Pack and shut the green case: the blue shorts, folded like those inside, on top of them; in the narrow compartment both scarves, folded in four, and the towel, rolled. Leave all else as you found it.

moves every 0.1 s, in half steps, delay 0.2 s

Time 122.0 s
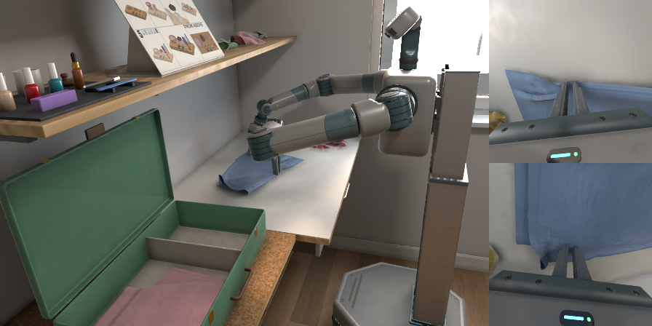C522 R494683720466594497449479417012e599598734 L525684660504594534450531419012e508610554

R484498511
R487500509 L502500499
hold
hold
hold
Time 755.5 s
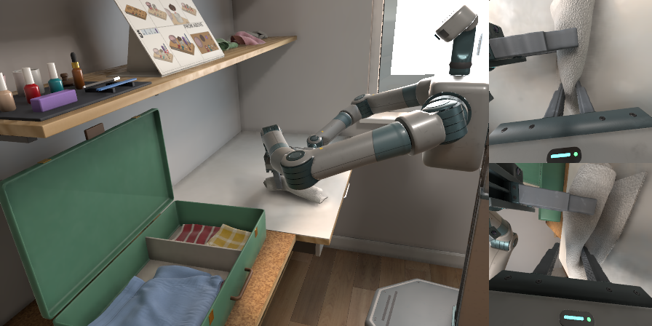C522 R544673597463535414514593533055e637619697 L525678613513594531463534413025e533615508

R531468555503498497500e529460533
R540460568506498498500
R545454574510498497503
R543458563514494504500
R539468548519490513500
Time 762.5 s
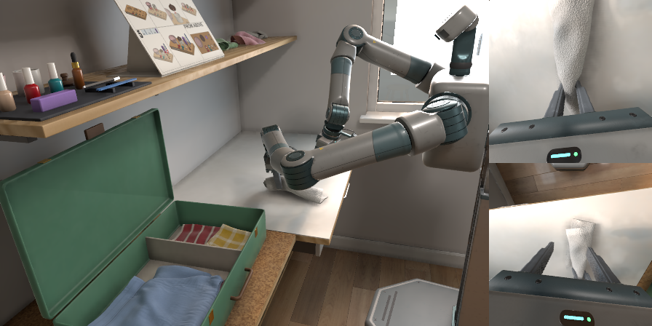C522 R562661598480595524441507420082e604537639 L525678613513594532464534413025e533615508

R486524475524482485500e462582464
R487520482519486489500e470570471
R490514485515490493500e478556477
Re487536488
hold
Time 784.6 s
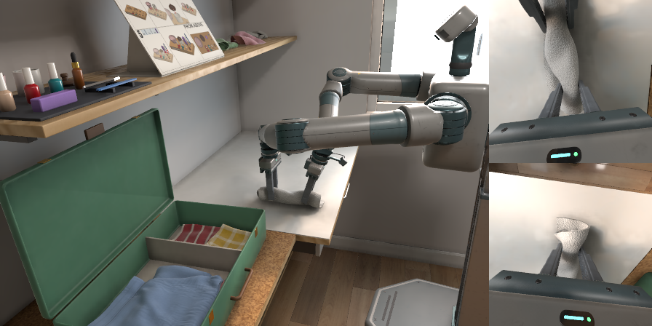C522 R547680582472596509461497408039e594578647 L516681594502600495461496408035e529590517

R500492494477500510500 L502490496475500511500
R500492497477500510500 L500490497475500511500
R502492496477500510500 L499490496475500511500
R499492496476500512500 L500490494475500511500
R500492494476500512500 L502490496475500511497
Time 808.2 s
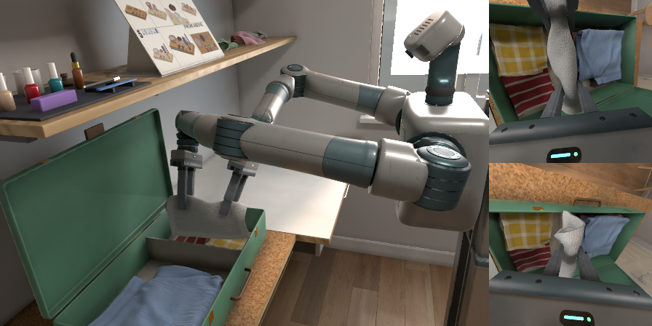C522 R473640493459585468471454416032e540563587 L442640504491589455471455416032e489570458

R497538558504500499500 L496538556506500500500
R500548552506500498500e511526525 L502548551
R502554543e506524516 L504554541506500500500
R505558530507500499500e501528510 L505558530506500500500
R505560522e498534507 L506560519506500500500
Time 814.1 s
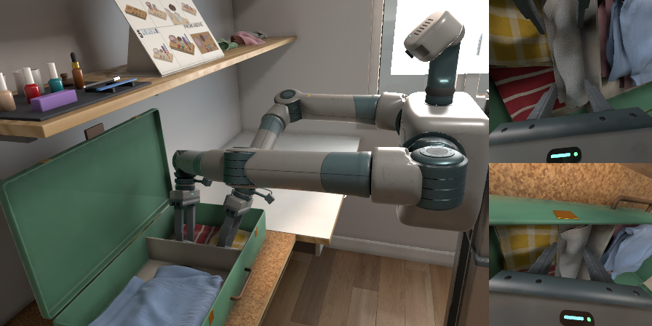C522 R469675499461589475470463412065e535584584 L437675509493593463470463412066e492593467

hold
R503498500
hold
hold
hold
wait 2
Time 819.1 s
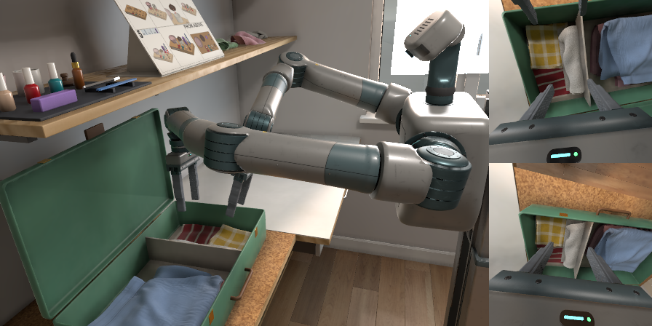C522 R481641499469595500468490406084e536550572 L445641511501599489468490406084e485570443

B458500500
B468500500
hold
hold
hold
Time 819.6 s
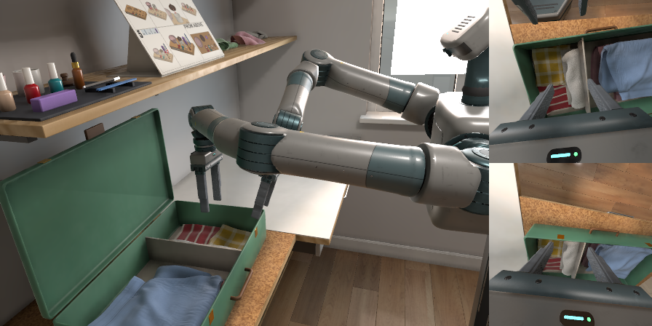C522 R501639492468595500468490406084e554550566 L465639504500599489468490406084e503570437

hold
hold
hold
hold
hold
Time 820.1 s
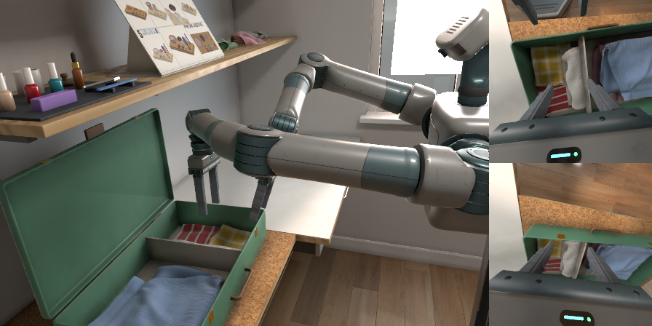C522 R498641493469595500468490406084e554551566 L462641505501599489468490406084e503570437

hold
hold
hold
hold
hold
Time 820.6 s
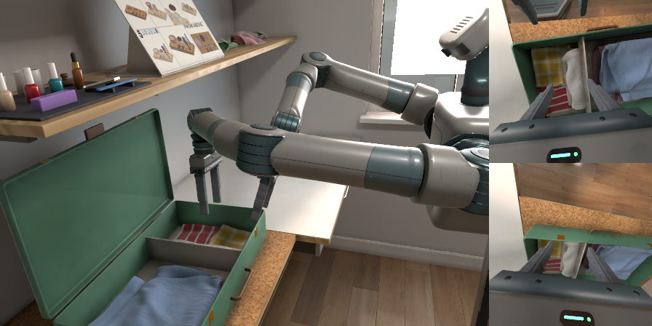C522 R499641493469595500468490406084e554551566 L463641505501599489468490406084e503570437

hold
R507496508 L492498497503500503500
R513494515502500499500 L482498494505500509500
R521488527 L466496487510500515500
R527484538503500497503 L452494484513502521503
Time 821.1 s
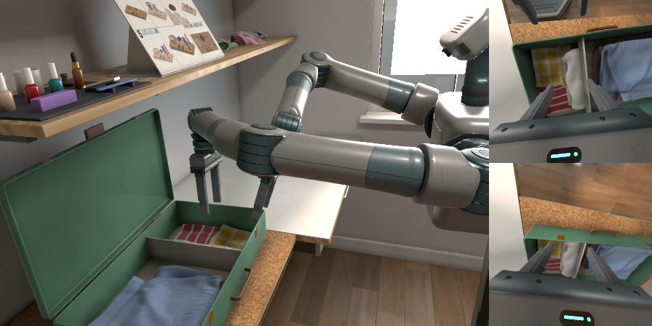C522 R499641493469595500468490406084e554551566 L463641504501599489468490406084e503570437

R533482548505500496500 L438490480516502525500
R538480557 L429486476519502531500
R542480561503500495500 L424482476520502533500
R543480563505500493500 L425478474521502534500
R545480564 L427476476521502534500e497494432
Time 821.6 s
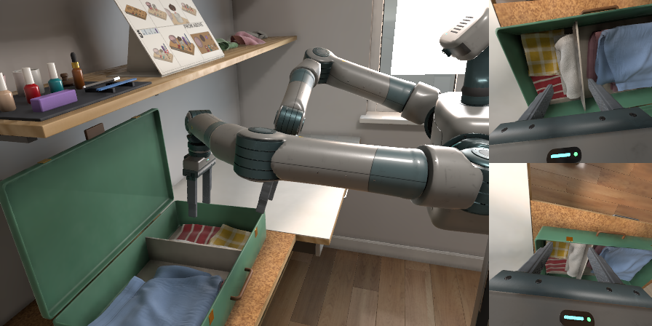C522 R504638500471596502468492406087e558548572 L453640501487599497468493405087e501570427

R543482563506500495500 L428472475521502534503e498496430
R543484566506500495500 L431468475520500536500
R543486566506500495503e538486544 L434462472517500538500
R543490566506500495500e540490547 L437454472514500538500
R543492566505500493500e541492544 L437448472514502538500
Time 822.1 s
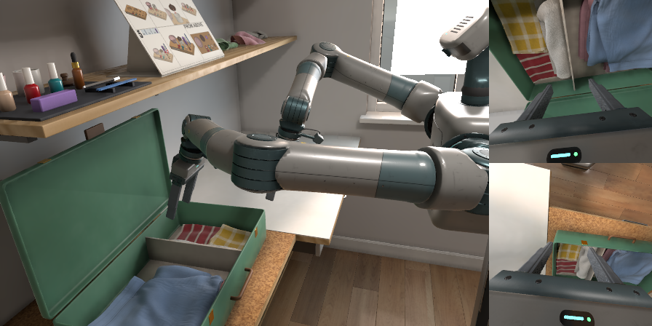C522 R512635513474596505468496405087e566545583 L438635496465593511468499405090e501568413

R543496566503502495500 L440440473514500538500
R542496564 L440434473514500538500
R542498564500504497500 L444428474513500539500
R542498564500504497500 L448424476513500539500
R543498566499504496500 L455420478513500539500e507496459
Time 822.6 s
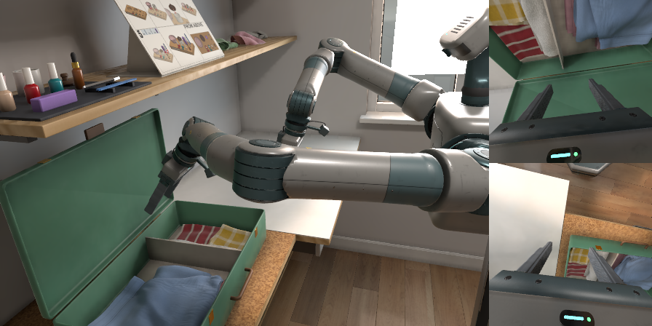C522 R520633526477597507468499405090e574543592 L425626490442579520468500405090e502567401

R543498566499504496500 L460420481514500538503e507496462
R543498566499504496500 L466418485514500538500e507500465
R542500564500504497500 L468418488515500539500e505504469
R542500564500504497500 L472414489514500541500
R542498564500504497500 L475412490513500539500
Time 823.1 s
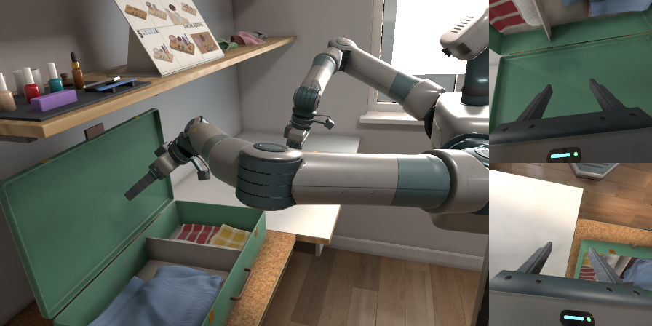C522 R528633539479598507465499406090e585545603 L415611486424560526468500405093e503566392

R540498566499504496500e562512544 L478408490513500539500
R542498567499504496500e563512543 L479404491513500539500
R542498567499504496500e565514542 L482400492513500539503
R542498564500504497500e564516540 L485398492514500538500
R538500560500504497500e560518536 L489402493513500536500
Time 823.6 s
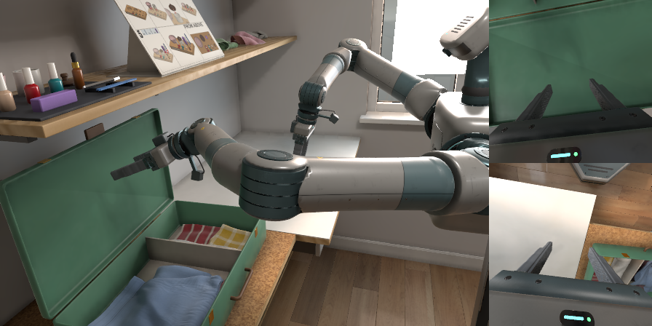C522 R535633552482598507463500407090e597547613 L410594484411535530468500405093e505567386

R536500554500504497500e556514531 L493410495512500532500
R526498543 L497426497509500526500
R520498533 L500444497507500520500
R514498520500502500500 L502464499
hold
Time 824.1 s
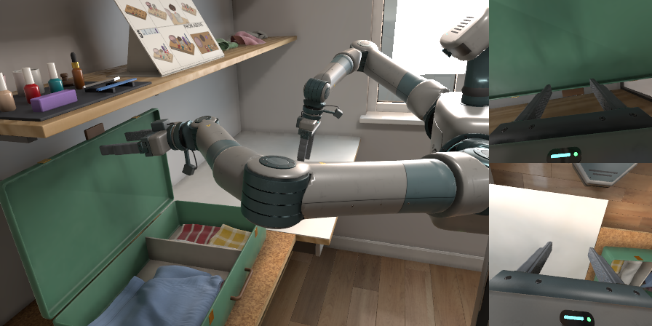C522 R542633563484598507460500408090e610550620 L407576483406512532468500405096e505569384

L502492499501500504500
hold
L503498497
hold
hold
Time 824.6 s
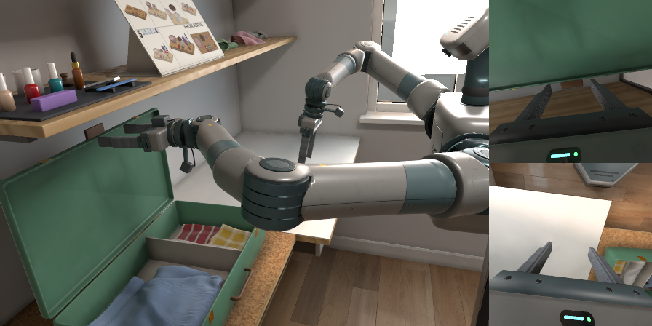C522 R544633566484598507460500408090e612551622 L407571483405505532468500405096e505570384

L499494498
L496490501
L491488502
L491488502502502499500
L491488502
L491488502
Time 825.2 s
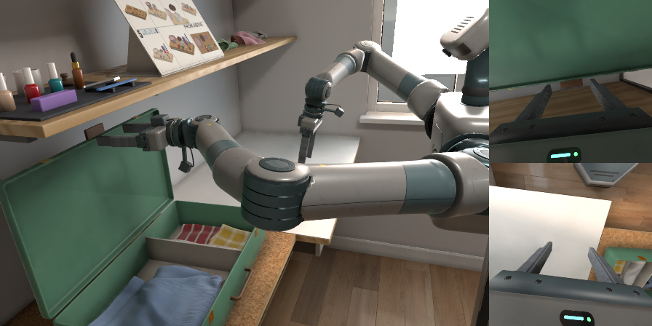C522 R544633566484598507460500408090e612551622 L406571483405505532468500405096e505570384

L491488502500500500497
L490488503499500498497
L490490503e499486514
L489492502
L489492502
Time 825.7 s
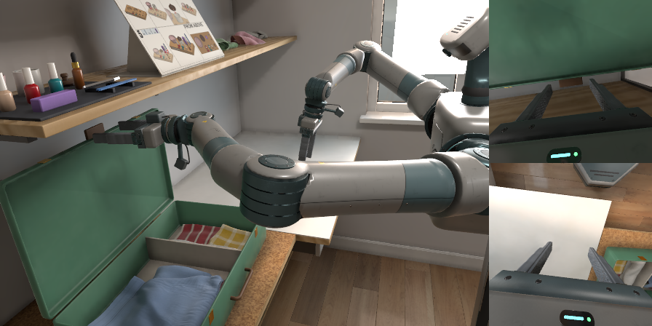C522 R544633566484598507460500408090e612551622 L404569484406506532468500405093e505569385

L489492502
L487494503
L487496503
L487498503
L488498505
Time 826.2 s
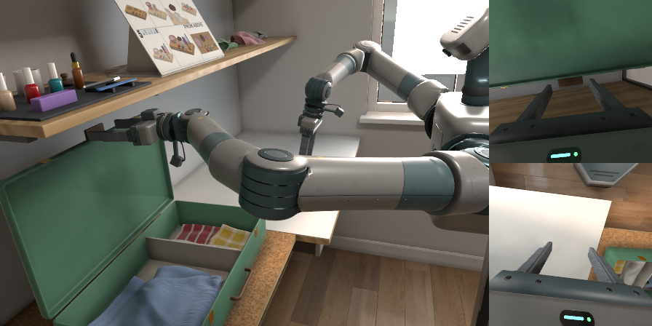C522 R544633566484598507460500408090e612551622 L401568485406506532468500405093e504567387

L489496502
L490496503
L489498502
L487498503
L487498503
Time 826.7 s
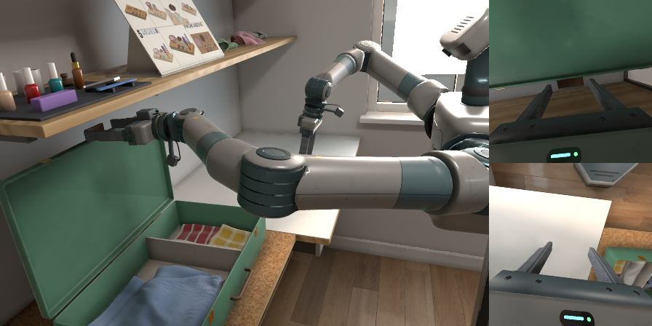C522 R544633566484598507460500408090e612551622 L398568486406506532467500405093e504567389

L488498505
L488498505
L488498505
L487498503
L487500503
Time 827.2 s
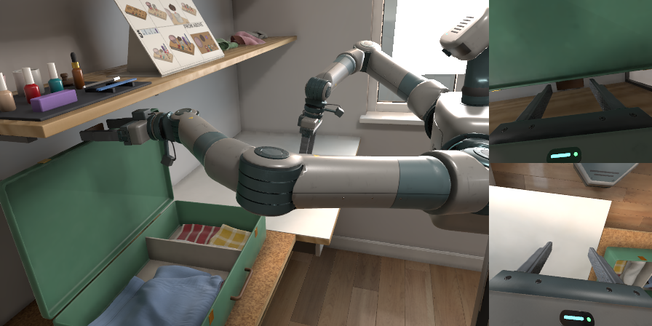C522 R544633566484598507460500408090e612551622 L395568487406506532467500405093e503568392

L490500503
L489500502
L490500503
L488500505
hold
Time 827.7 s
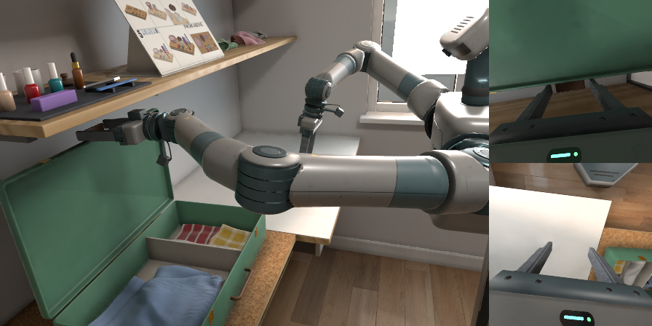C522 R544633566484598507460500408090e612550622 L392568488406506532468500405093e503568394

hold
hold
hold
L502498499500500500494
hold
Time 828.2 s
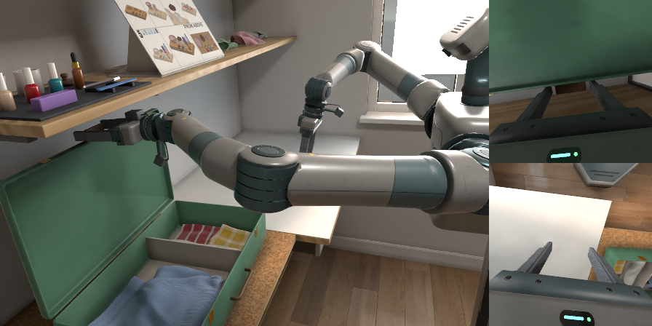C522 R544633566484598507460500408090e612550622 L390568489406506532468500405093e502569396

L502498499500500500494
hold
L503498497500500500494
hold
L503498497500500500494
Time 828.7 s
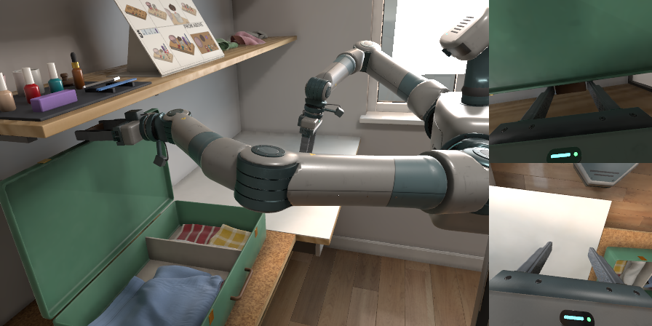C522 R544633566484598507460500408090e612550622 L390568489406507532467500405081e502569396

hold
L502496499500500500494
hold
hold
L503496497
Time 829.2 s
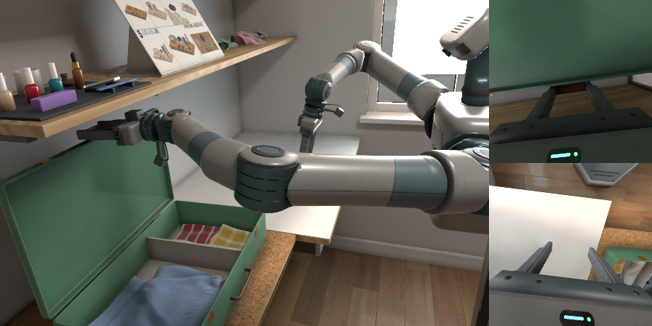C522 R544633566484598507460500408090e612551622 L390568489406507532467500405070e502569396

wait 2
L512496495e500496500
L519496492e502494493
L534494487
L545494482500500497500
L558496479499500493500
L564496477498500491500
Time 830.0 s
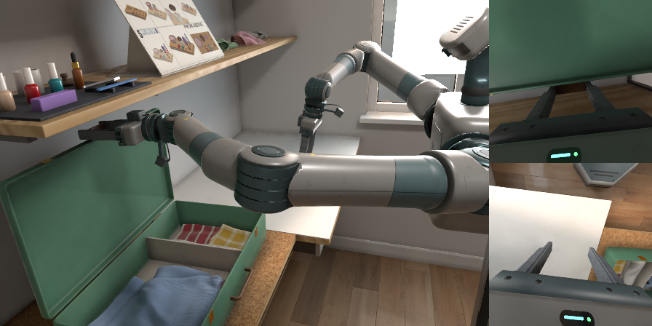C522 R543633566484598507460500409090e612551622 L392568488406506532468500405070e503568394

L570498474497500487500e515476459
L573500474497500487500e516472460
L574502473495500485500
L574504473495500485500
L574506473495500485500
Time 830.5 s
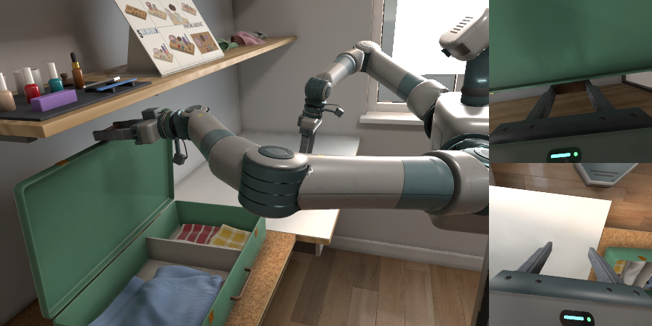C522 R543633566484598507460500408090e613551622 L403569484406511532468500405070e505565386

L574508473494500484500
L574510473494500481500e517476467
L577514473493500480500e518470472
L577516473493500477500
L577520473493500477500
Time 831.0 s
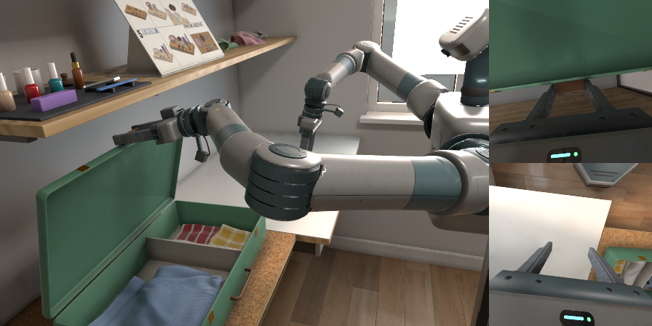C522 R543633566484598507460500408090e613550622 L417571479407521531468500405070e509562378

L574522473492500475500
L574526473492500475500
L574530473491500474500
L573534474491500471500e514478483
L569534475492500472500
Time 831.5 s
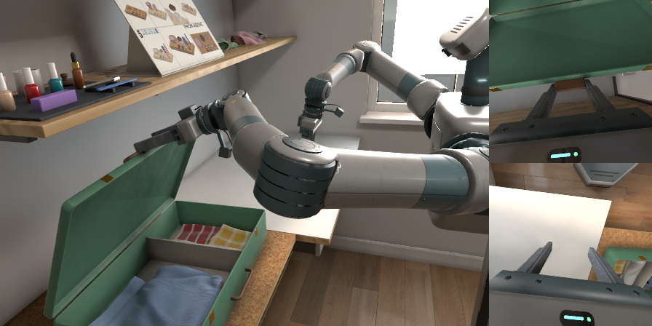C522 R543633566484598507460500408090e613550622 L431576475411534530468500405070e512558372

L561532479491500474500
L548524482494500481500
L538520486496500483500
L526510491
hold
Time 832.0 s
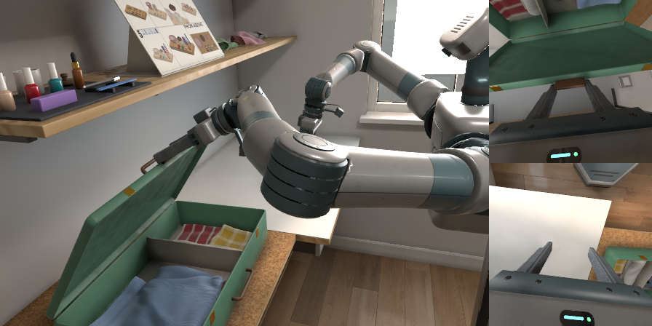C522 R543633566484598507460500408090e612550622 L442582471417548528468500405070e515555368

hold
hold
hold
L512500495499500496500
L520506493498500491500
L531514490497500487500
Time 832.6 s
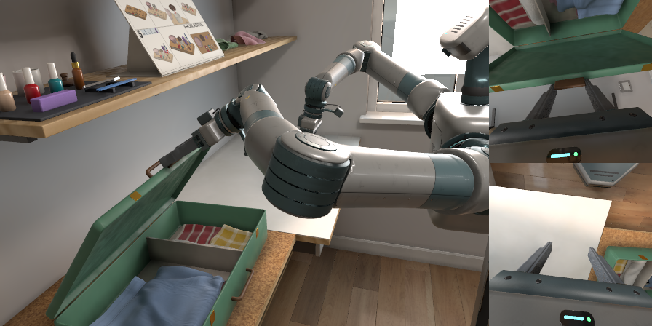C522 R543633566484598507460500408090e612550622 L445584470419551528468500405070e515555367

L541522486496500483500
L549530484494500481500
L555538482493500480500e506492495
L560544480493500480500
L560546480495500478500
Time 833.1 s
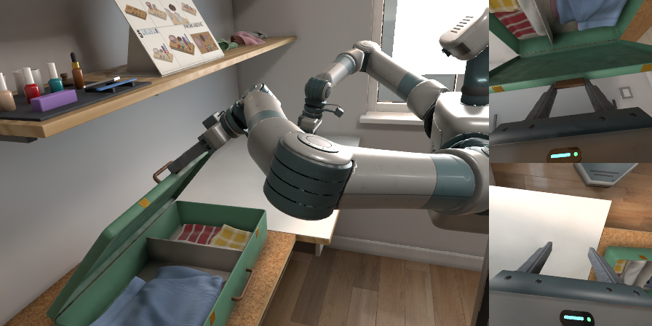C522 R543633566484598507460500408090e612550622 L451589468423558526468500405070e516555366

L560550480493500477500
L560552480493500477500
L558554482493500477500
L557554483493500477500
L554556483493500477500
